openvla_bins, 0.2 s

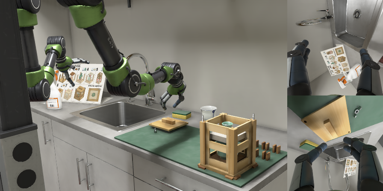R 132 51 1610, -24 75 61, -91 5 -41, 41, tips 0 -30 146, 12 29 147, -12 29 146. L -361 -128 1785, 53 35 77, -50 87 -5, 126, tips 0 75 145, 12 -74 147, -12 -74 147. Base. Camera 559, -5 -97 -23

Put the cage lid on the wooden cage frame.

124 131 144 108 99 102 85 128 128 128 128 128 128 128 128 128 128 128 128 128 128 128 255 128 128 128 128 128 128 128 128 128 128 128 128
